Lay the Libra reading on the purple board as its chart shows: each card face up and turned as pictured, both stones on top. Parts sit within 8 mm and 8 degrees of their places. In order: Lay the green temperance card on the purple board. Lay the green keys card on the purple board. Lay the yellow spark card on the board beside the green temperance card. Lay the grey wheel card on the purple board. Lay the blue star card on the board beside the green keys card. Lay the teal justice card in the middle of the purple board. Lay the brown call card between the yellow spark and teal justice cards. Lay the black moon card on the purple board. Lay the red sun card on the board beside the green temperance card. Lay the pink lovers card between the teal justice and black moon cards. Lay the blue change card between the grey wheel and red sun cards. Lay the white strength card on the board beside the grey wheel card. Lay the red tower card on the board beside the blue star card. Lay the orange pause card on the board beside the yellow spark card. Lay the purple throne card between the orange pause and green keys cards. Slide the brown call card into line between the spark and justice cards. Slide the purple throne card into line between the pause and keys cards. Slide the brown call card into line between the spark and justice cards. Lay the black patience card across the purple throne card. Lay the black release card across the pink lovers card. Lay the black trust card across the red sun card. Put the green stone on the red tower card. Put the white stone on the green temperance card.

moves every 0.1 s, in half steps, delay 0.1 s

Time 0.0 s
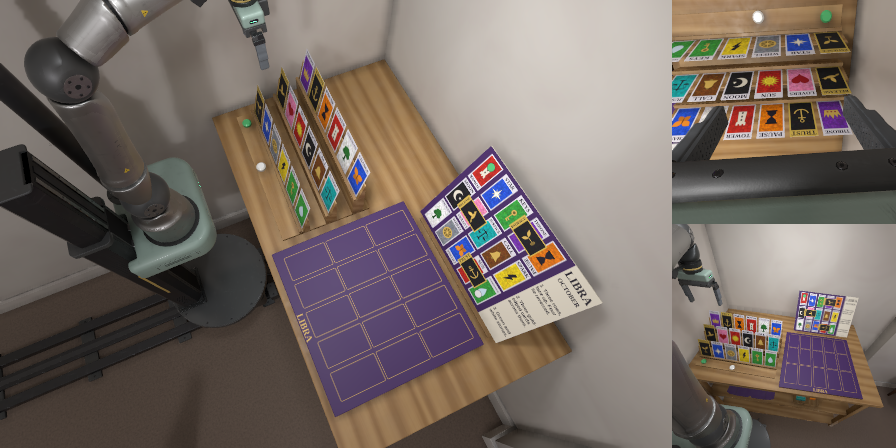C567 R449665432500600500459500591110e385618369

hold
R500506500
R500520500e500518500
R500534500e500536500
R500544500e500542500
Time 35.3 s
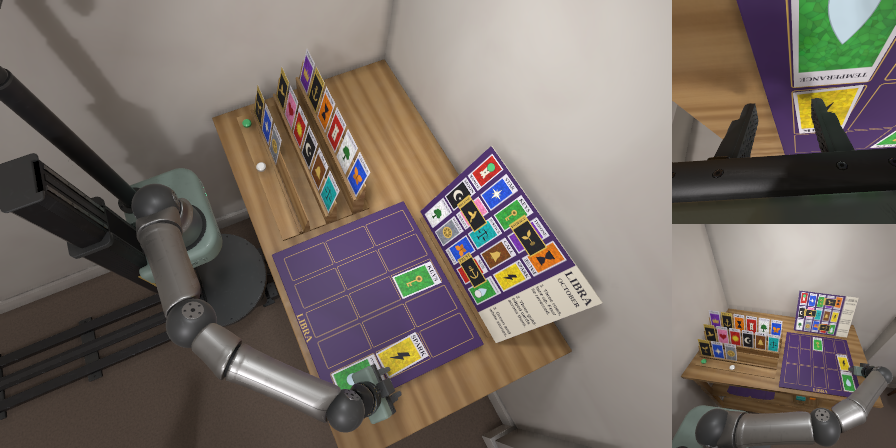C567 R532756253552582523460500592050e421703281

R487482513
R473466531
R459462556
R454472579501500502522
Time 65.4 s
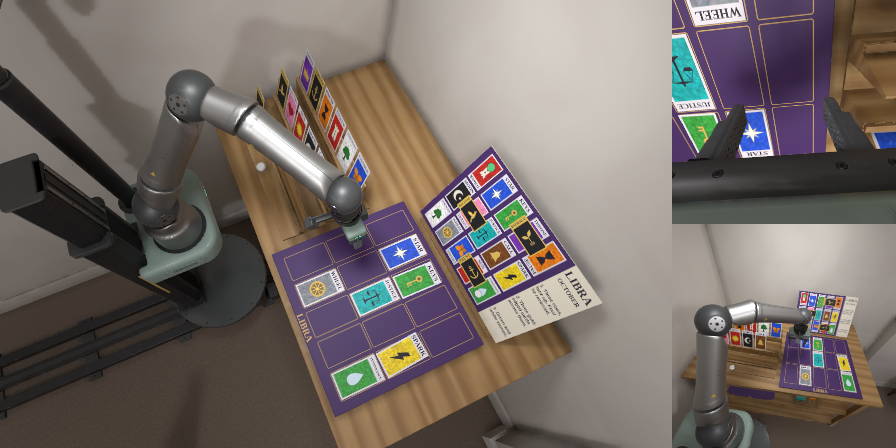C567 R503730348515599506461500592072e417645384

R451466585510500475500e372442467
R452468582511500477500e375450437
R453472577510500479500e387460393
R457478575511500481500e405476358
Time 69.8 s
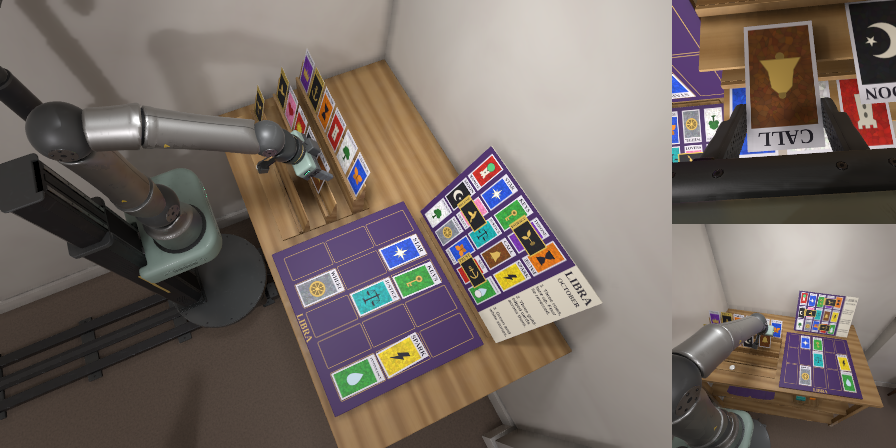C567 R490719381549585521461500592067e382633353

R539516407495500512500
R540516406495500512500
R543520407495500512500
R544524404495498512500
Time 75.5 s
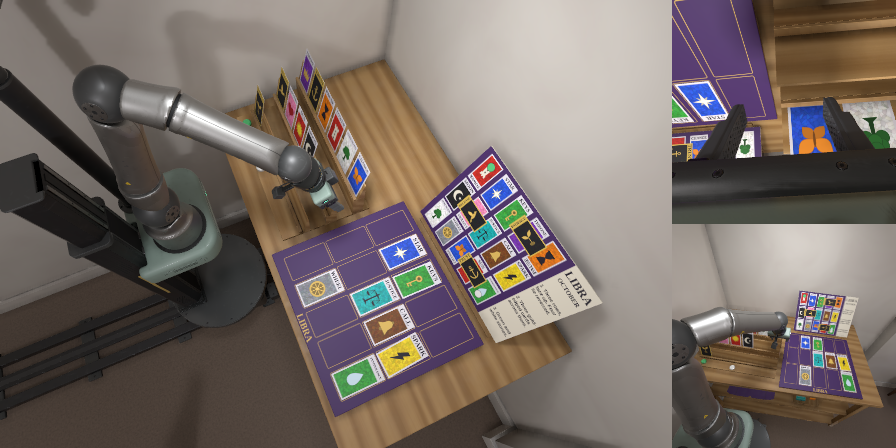C567 R492723371538591516461500592072e385633361

R446484594504500491500e453502410
R447482591504500491500
R448490593504500491500
R451498594504502491500
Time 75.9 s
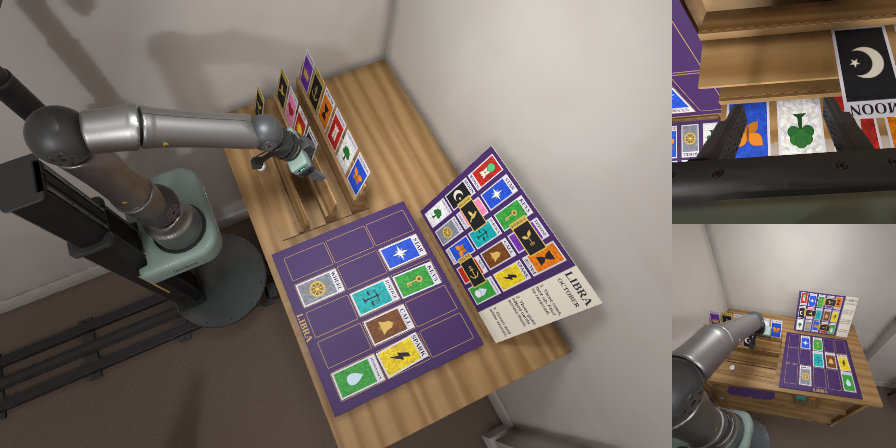C567 R480719392544588519461500592072e377634347

R465512582505500493500
R481526565503500496500
R499532543502500499500
R511532521
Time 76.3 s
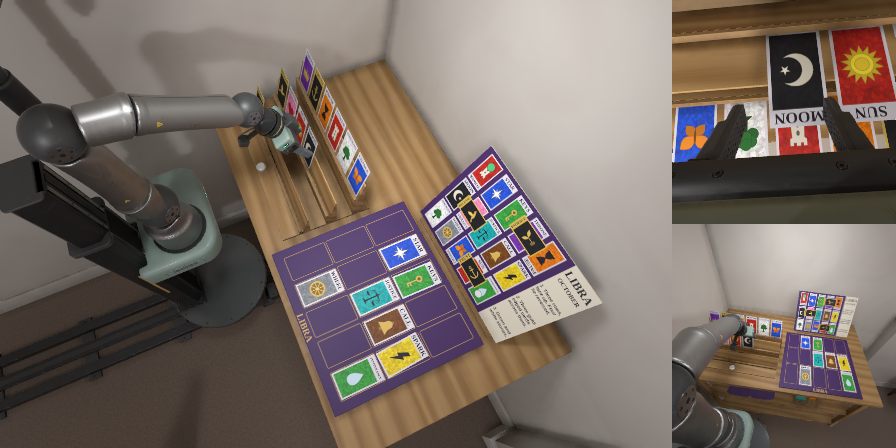C567 R474723409549585521461500592072e378633353

R511520504
hold
hold
hold
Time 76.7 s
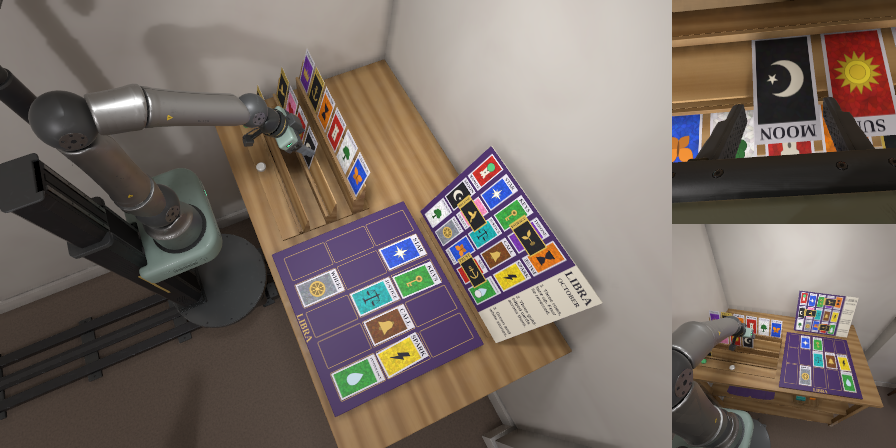C567 R475726410549585521461499592072e379633356

R504504503
R506510504
R506514504
R505512502
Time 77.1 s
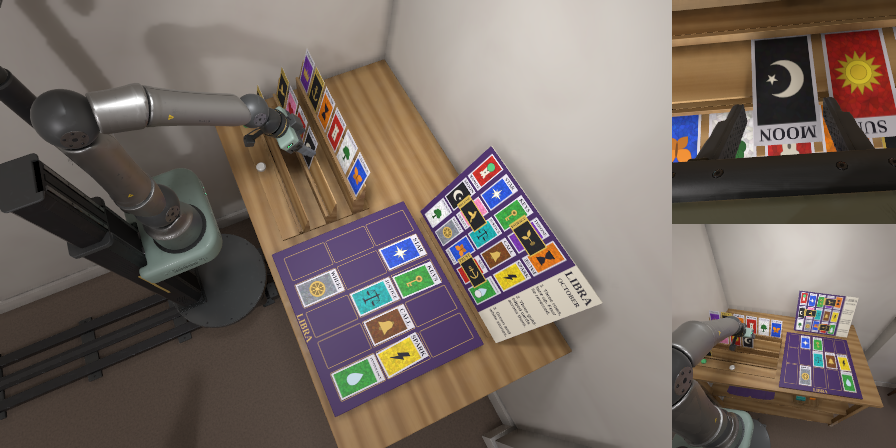C567 R476728411548585521461499592072e381633358

hold
R503502501
hold
hold
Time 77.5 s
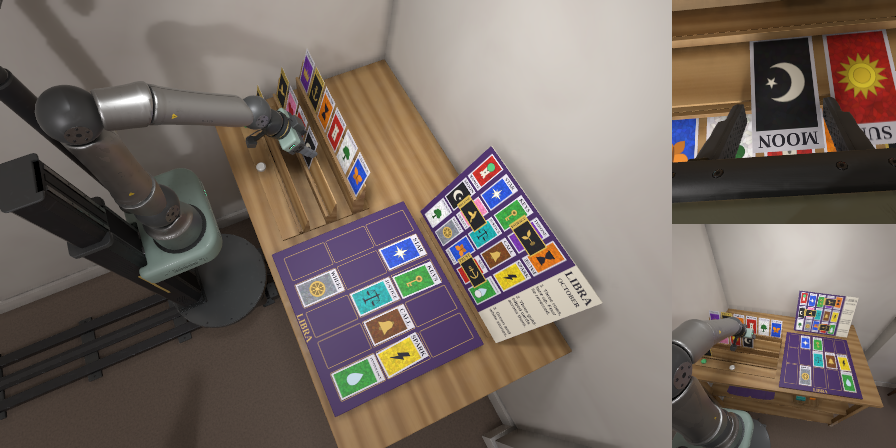C567 R477729411549585521461499592072e381633359

R503506501
R505510502
hold
hold
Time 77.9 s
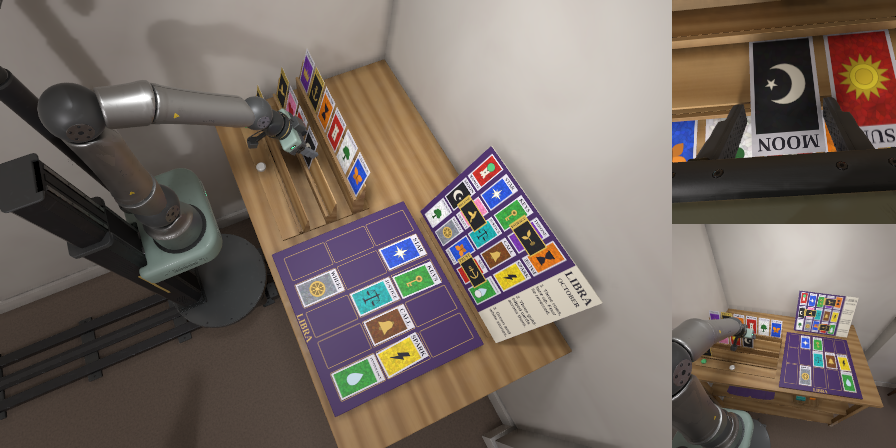C567 R478730411548585521461499592072e382633361

R500500500
R500502500500500500493
hold
hold
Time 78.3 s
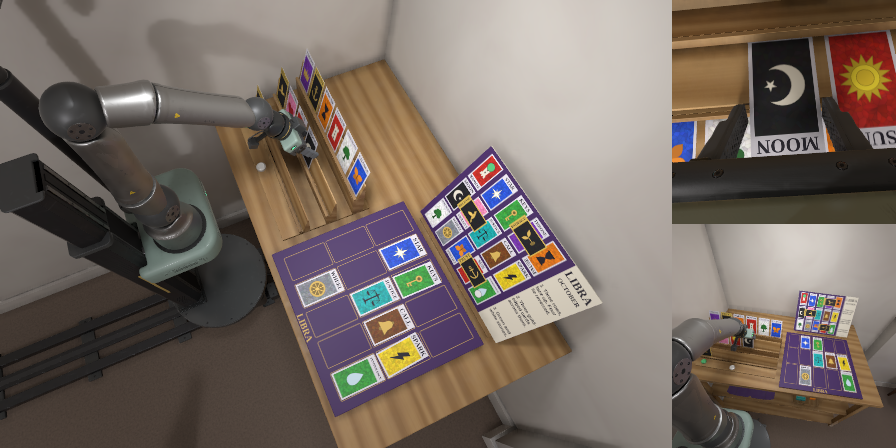C567 R478731411549585521461499592066e382633361

hold
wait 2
R500476500
R499454498
R496450488
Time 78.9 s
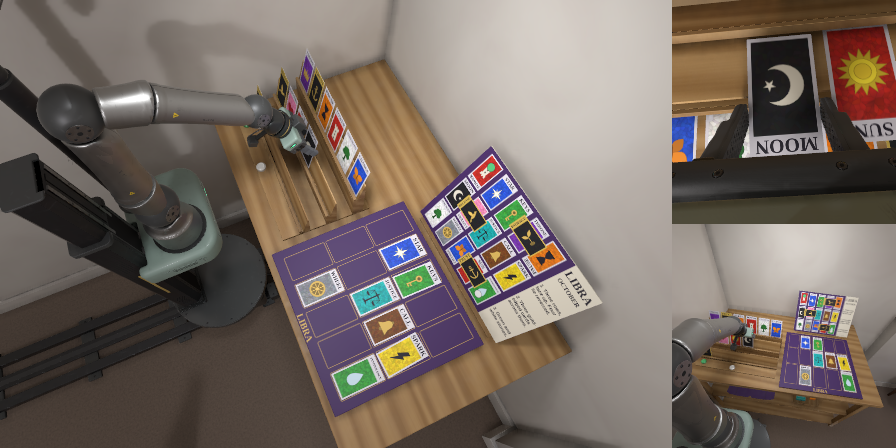C567 R477726411549585521461499592067e380633358

R497456477499500503500
R509466446496500509500
R524478419491500518500
R532490408487500529500
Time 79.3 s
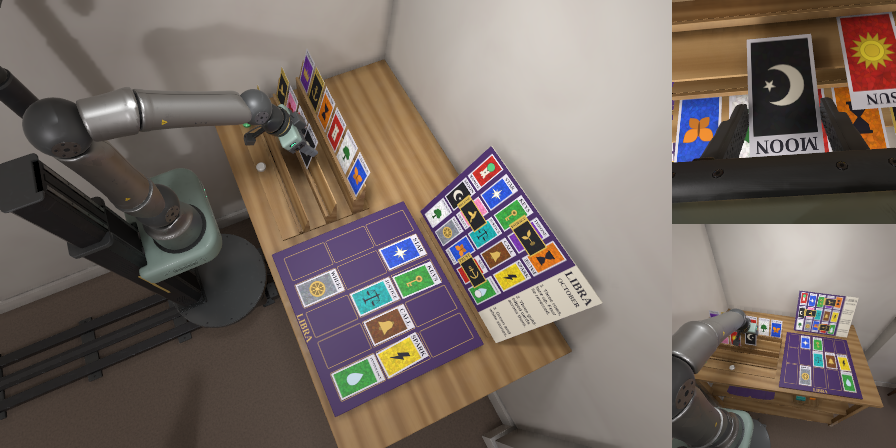C567 R480718399542589518461500592067e378633353

R536498406485500532500
R540502409486500534500
R540506411486500534500
R541512412484498535500e597528606
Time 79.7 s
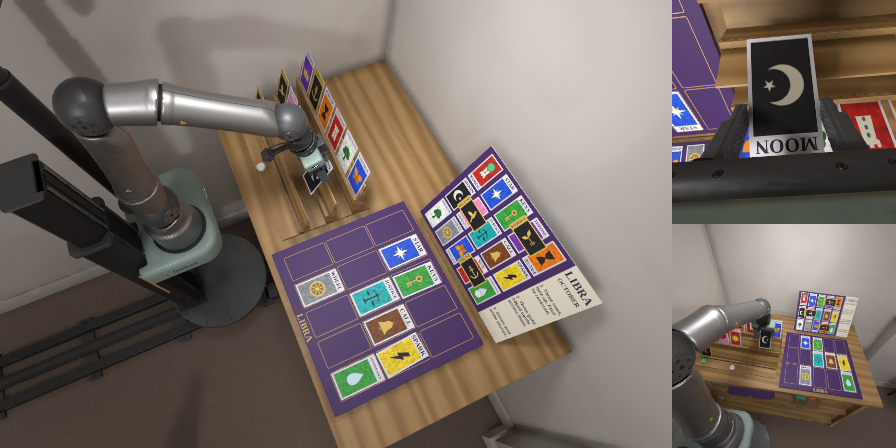C567 R488718379518598508461499592067e391634370

R544518413484498535500e613544593
R547526419486500534500
R548534421486500534500
R547546428483500533500
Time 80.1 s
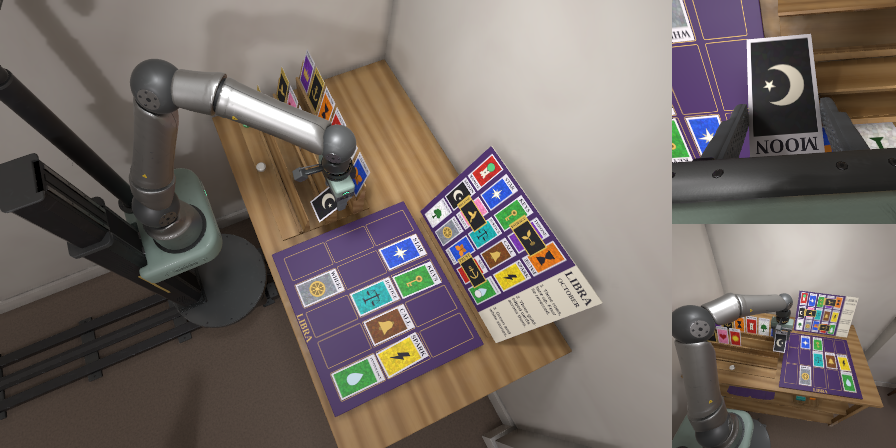C567 R498723360491600497460499592067e418646386

R544556436483500533500
R539568449486500534500
R534578461486500534500
R524586477485498532500e588598506
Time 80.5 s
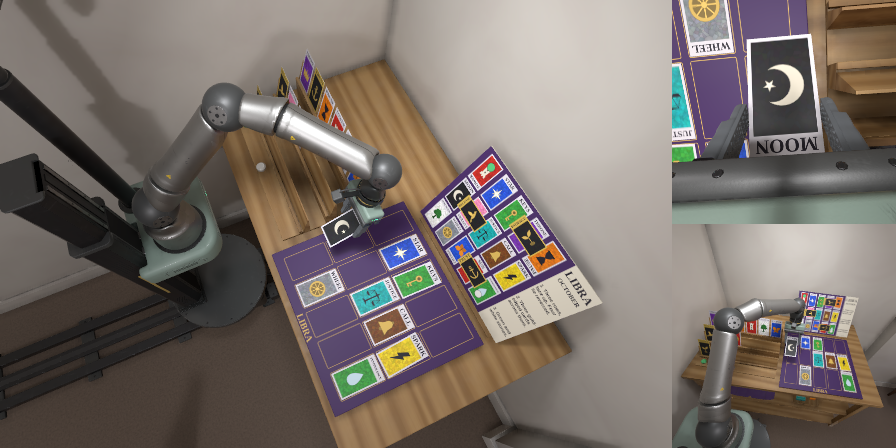C567 R507738349465593485460499592067e444666386

R515586486487498527500e569590508
R508570494493500517500
R503550496496500506500
R500524500498500501500
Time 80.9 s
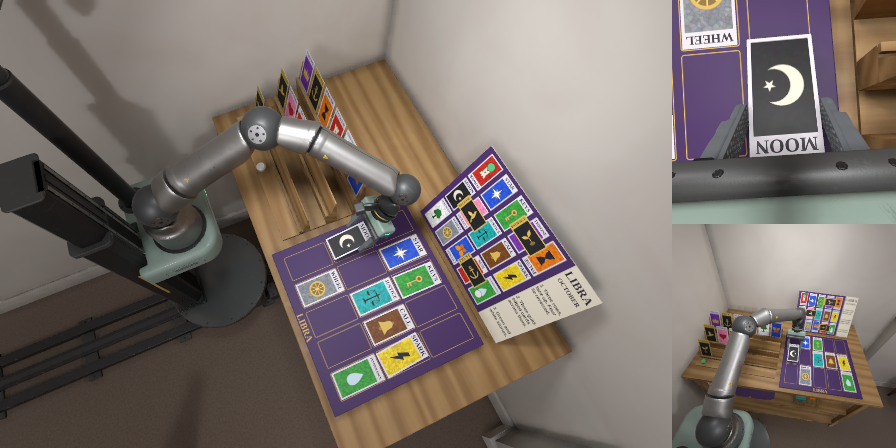C567 R510754347452585479460500591067e455681387

hold
R500500500
hold
R500502500
R500510500
R501518502
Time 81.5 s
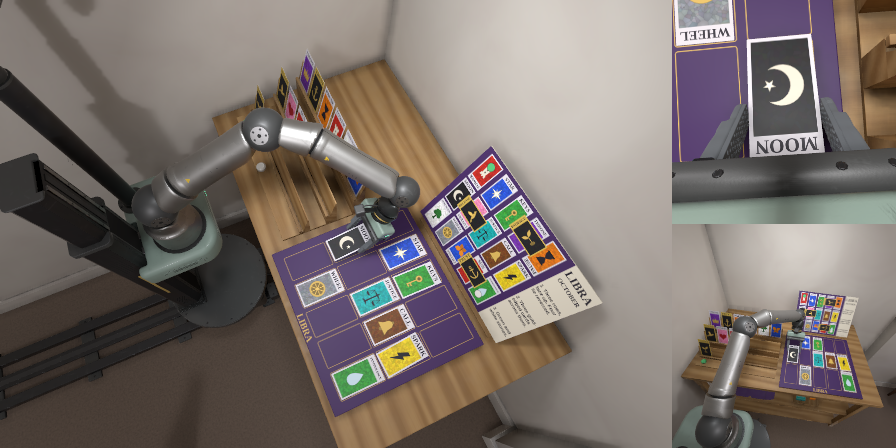C567 R510755347452585479460500591067e455681387

R503520501
R504516503
R503508501
R501502502500500500509
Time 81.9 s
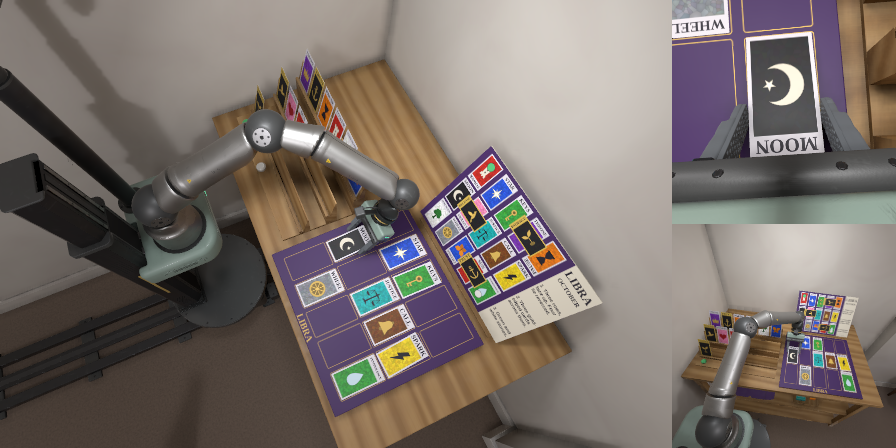C567 R510759347452585479460500591067e456683387

R500500500
hold
hold
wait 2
R500474500
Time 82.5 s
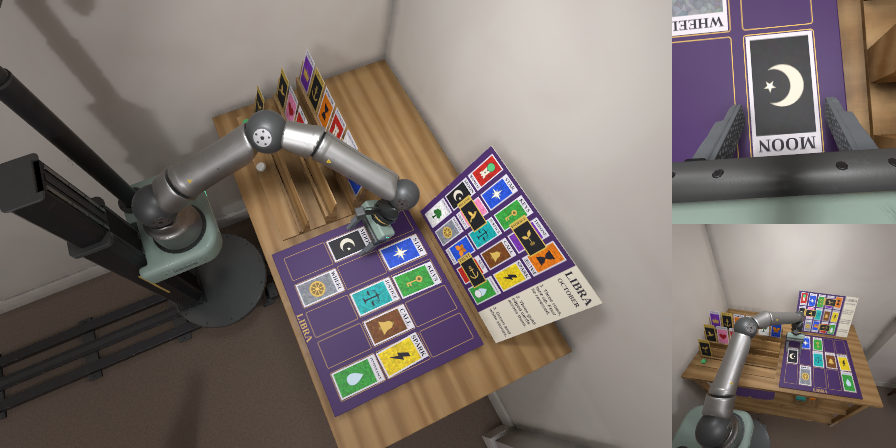C567 R510759347452585479460500591076e456683387

R501446502501500497500
R501422506504500489500
R501408515507500483496e459442503
R494402528511500477500
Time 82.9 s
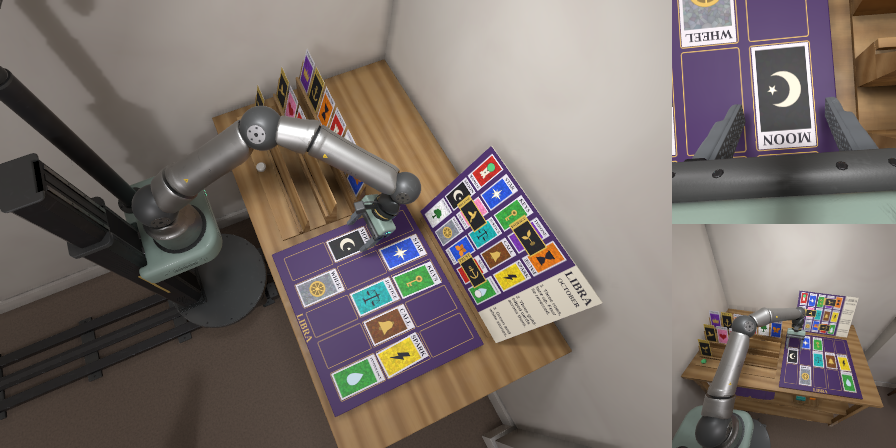C567 R510745348457588481460500592076e450674387

R487410542512500474500
R472424556513502471500
R461440571513502469500
R452456578513500469500
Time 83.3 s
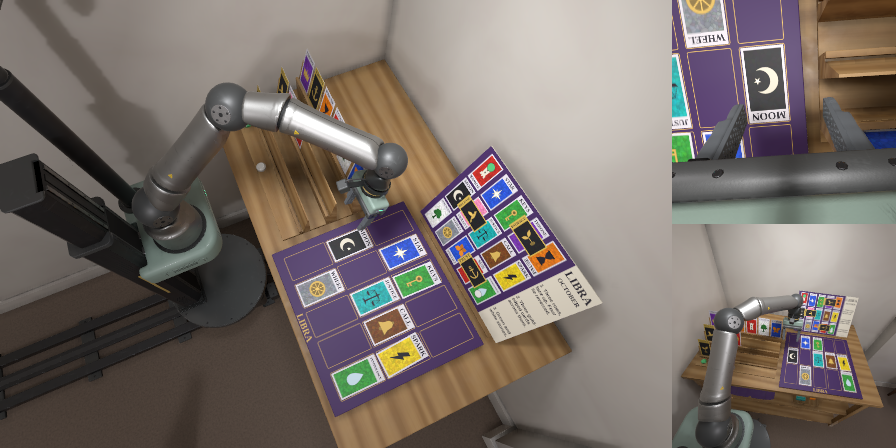C567 R506727359477597490460500592072e430655389

R447472582513500471500
R445482583513500471500e381438485
R444488586514500471500
R443494587514500471500
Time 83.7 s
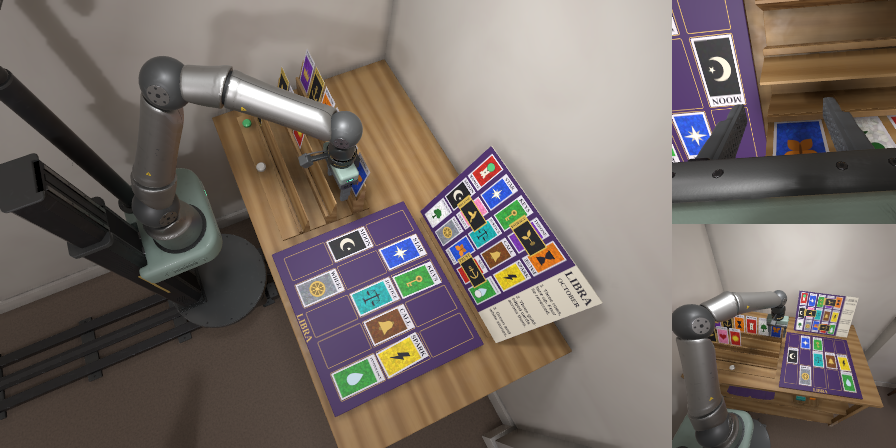C567 R494721377500600500460500592072e403640385

R443498587512500470500
R445500588512502470500
R447500587514502471500
R447502587514500471500
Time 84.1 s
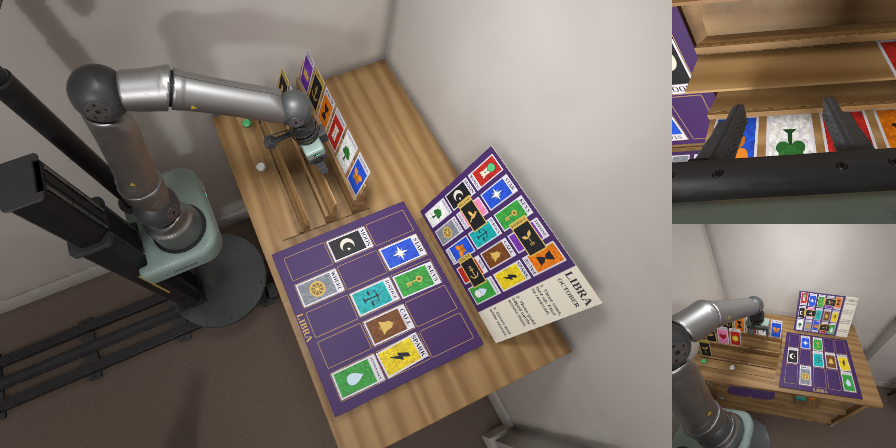C567 R481721397524597509461501592072e385633364

R448502588513500471500
R450502592513500471500
R453504590513500471500
R467510577510500479500
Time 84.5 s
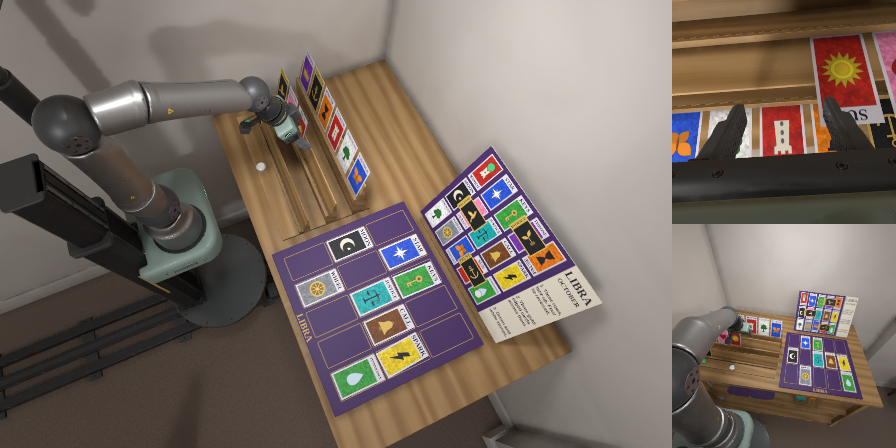C567 R470721417545587519461501592072e379633353

R481518561506500490500
R498524537
R510522515502500499500
R511514504
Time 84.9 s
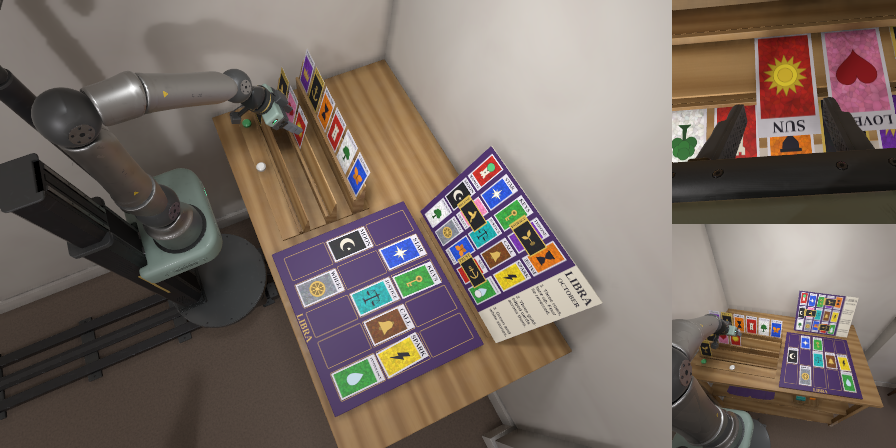C567 R467726428551583522461500592072e381633360

hold
hold
R500500500
hold
R503504501
